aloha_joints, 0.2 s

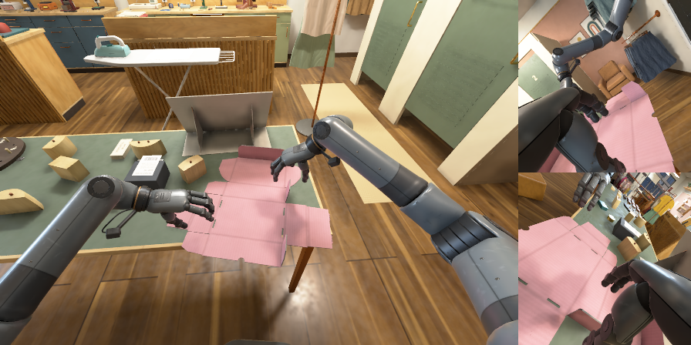R joints 48 39 -41 88 84 -73 -43, 607 -78 118, 2 -1 -100, 10 100 -1, 81, tips 17 -1 124, 28 95 125, 6 97 125, -13 40 67. L joints -7 48 2 122 103 -71 -60, 431 198 114, 8 -41 -91, -17 89 -42, 73, tips 17 -2 123, 28 -91 125, 6 -91 124, -17 -92 121. Torso joints 669. Base. Head 3 46. Camera 131 4 625, 70 3 -72, 5 -100 0
[-0.116, 0.843, 0.032, 2.122, 1.798, -1.244, -1.041, 0.76, 0.017, -0.002, 0.123, 0.028, -0.091, 0.125, 0.006, -0.091, 0.124, -0.017, -0.092, 0.121, 0.845, 0.689, -0.712, 1.536, 1.465, -1.269, -0.745, 0.84, 0.017, -0.001, 0.124, 0.028, 0.095, 0.125, 0.006, 0.097, 0.125, -0.013, 0.040, 0.067, 0.669, 0.000, 0.000, 0.000, 0.050, 0.798]

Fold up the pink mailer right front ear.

[-0.116, 0.843, 0.032, 2.122, 1.798, -1.244, -1.041, 0.76, 0.017, -0.002, 0.123, 0.027, -0.090, 0.125, 0.006, -0.091, 0.124, -0.017, -0.092, 0.121, 0.822, 0.674, -0.725, 1.518, 1.435, -1.225, -0.779, 0.64, 0.017, 0.009, 0.124, 0.027, 0.084, 0.125, 0.006, 0.086, 0.125, -0.013, 0.040, 0.067, 0.669, 0.000, 0.000, 0.000, 0.049, 0.798]
